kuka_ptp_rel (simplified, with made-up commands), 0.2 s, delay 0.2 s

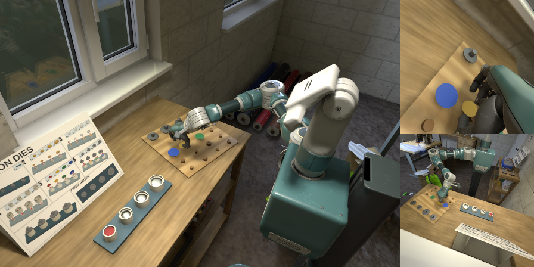R joints 80 62 -92 113 -134 74 -107, 544 -249 69, -4 -7 -100, 97 -26 -2, 25, tips 16 19 107, 16 76 108, 6 43 75, -10 40 66, -21 39 59. Torso joints 644. Base. Camera 118 525 889, 30 -70 -65, -90 -44 6

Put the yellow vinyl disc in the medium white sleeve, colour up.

PTP_REL {A1 -0.44, A2 -3.57, A3 -0.10, A4 -5.53, A5 0.72, A6 7.67, A7 6.41}
GRIP(29.4)
